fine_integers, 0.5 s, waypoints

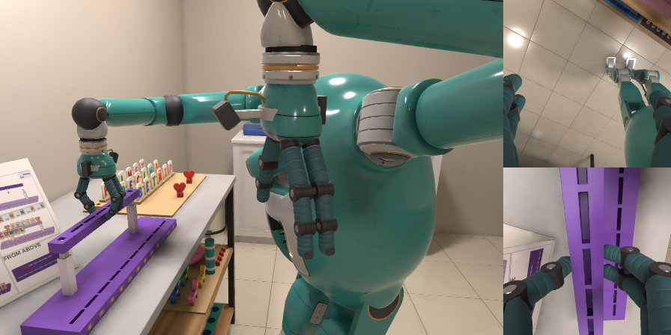R 520 -167 151, 0 0 -100, -89 46 0, 26, tips 0 -22 145, 12 21 146, -12 21 146. L 272 354 325, 0 0 -100, 0 -100 0, 126, tips 0 75 145, 12 -74 147, -12 -74 147. Base. Camera 431 703 488, -31 -91 -27, -95 32 0
51997,-16718,15051,-16376,26804,61,2585,0,-2156,14490,1152,2145,14588,-1152,2133,14635,27243,35398,32520,31411,26,7,12610,0,7514,14544,1152,-7405,14655,-1151,-7405,14655,0,0,0

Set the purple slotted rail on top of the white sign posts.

51993,-16733,13207,-16372,26803,64,1091,0,285,13415,1152,339,13918,-1152,173,13871,27234,35402,32522,31411,26,8,12610,0,7514,14544,1151,-7405,14655,-1151,-7405,14655,1,1,0
